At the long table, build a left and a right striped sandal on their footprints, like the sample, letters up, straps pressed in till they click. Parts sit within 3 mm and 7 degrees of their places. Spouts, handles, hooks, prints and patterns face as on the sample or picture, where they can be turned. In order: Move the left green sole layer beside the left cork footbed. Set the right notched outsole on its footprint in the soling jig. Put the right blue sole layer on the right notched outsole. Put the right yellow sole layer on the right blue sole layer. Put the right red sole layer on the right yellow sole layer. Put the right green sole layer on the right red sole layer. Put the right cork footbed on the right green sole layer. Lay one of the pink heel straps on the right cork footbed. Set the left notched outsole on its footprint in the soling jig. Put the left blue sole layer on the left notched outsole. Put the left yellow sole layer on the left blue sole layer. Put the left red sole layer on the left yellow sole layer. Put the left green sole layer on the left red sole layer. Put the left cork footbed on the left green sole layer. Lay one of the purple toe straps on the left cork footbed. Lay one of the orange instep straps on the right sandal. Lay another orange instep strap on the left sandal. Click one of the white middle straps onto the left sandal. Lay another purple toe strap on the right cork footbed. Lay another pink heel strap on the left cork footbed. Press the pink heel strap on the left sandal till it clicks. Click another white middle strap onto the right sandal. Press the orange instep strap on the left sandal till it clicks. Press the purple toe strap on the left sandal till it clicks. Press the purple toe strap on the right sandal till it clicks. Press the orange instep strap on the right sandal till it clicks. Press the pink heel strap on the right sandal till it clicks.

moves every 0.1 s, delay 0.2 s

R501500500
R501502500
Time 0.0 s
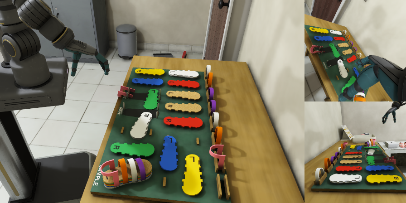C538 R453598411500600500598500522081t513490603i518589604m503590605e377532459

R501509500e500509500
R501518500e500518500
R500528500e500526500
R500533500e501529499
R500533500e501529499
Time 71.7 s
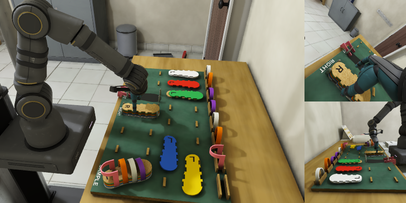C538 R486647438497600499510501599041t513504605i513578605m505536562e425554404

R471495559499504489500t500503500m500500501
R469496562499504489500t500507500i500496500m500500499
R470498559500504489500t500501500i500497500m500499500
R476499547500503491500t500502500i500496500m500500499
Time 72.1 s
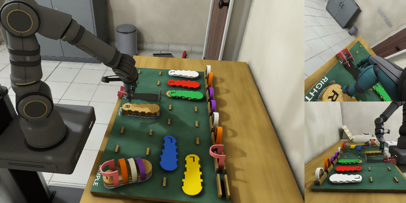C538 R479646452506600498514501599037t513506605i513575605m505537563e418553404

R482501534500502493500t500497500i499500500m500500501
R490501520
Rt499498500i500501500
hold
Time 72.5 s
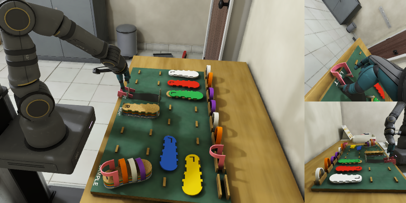C538 R472646467515599497517500599034t513507605i512572605m505536562e413553404

hold
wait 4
R501500499
hold
hold
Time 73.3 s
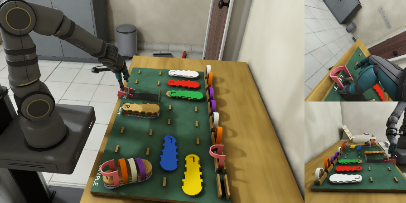C538 R471646468516599497517500599036t513506605i513573605m505536563e413553404

R501505499
R500510499
R500518499
R500522499
R501521499
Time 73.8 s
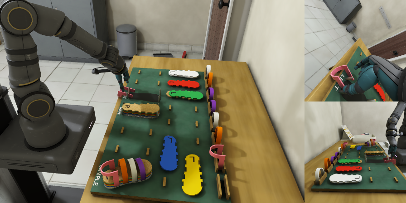C538 R471649468516599497517500599036t513506605i513573605m505536563e415553405

R501517499
hold
hold
hold
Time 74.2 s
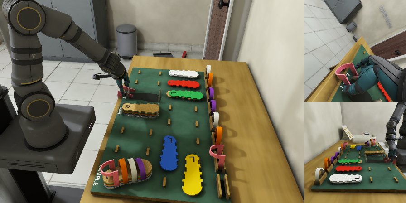C538 R471654468516599497517500599036t513506605i513573605m505536563e418553407

R500500499
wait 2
Rt500502500i500498500
Rt500504500i500495500
Rt500504500
Rt500504500i500495500
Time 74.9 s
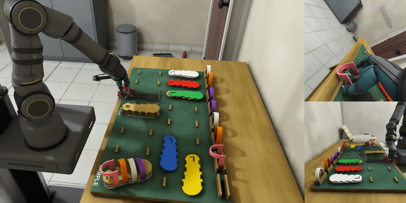C538 R471655468516599497517500599036t512506605i513573605m505536563e419554408

Rt500504500
Rt500502500i500497500m500500499
Rt500504500i500495500m500500498
Rm500500497
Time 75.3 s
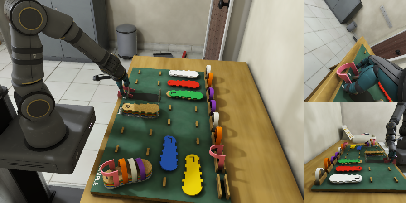C538 R471655468516599497517500599028t513511605i513567605m505536563e419553408

Rt500505499i500495499m500500497
R500497499t500506499m500500497
R501493499t500504500
R501485499501500500500t500503500i500497500
R502477498501500502500t500504500
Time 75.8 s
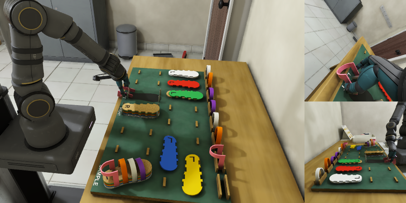C538 R471655468516599497517500599026t513512604i512565605m505537559e419553408

R504468492502499509500i501496500
R507462485502499518500
R511465475502499529500t500503500i501496500
R514472467502498537500i500497500m500500501
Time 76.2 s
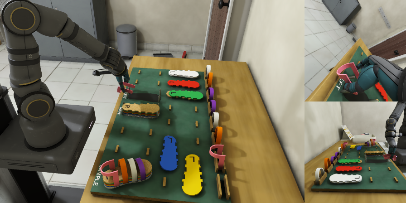C538 R472648468512599499516499599026t513512605i513565605m505537558e416553405

R516482462503498542500t500502500i500498500
R517489460505498545500
R517496460506498546500m500500501e565523517
R516500460506498546500t500502500m500500502
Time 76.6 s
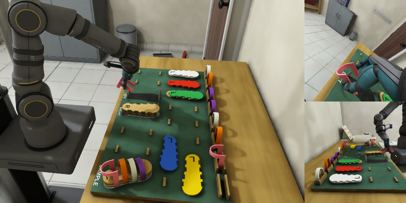C538 R475639457469595502514502599027t512512605i513565606m505536559e425555407

R516503461506497546500
R515505462506498545500i500499500
R513506465506498541500i500498500
R511507469506499536500
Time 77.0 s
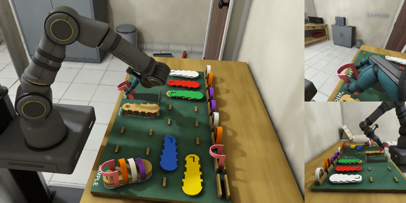C538 R478638447433574506511502599027t512511605i513565606m505536560e441562410

R507508477505499527500t500503500
R505508484503499519500
R502506491502499511500
Rt500502500
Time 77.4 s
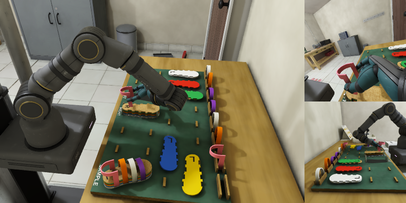C538 R481640438410542508509500600027t512512605i513566606m505536561e459577409

hold
R500500499
hold
Rt500501500i500498500
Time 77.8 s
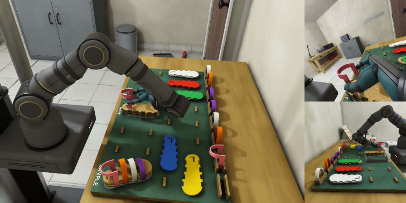C538 R481641437408538508509500600027t512512605i513566606m505536561e461579408

hold
R499501500500500503500e502503496
R499503500500500505500m500500501e504506494
R499507500e506507492
R500510500e506508493
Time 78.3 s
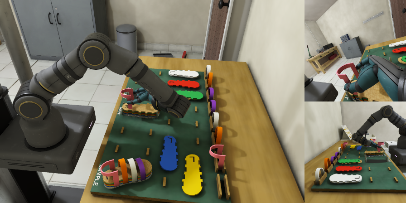C538 R481641437407536508509500600027t512511605i512566606m505536561e462580408

R500515499
R500518499
R500517499
R500513500
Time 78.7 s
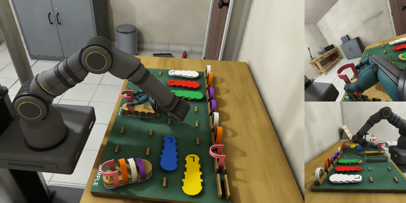C538 R481644437406533508509500600027t512511605i512566606m505536561e464582406

R500508500
hold
hold
hold
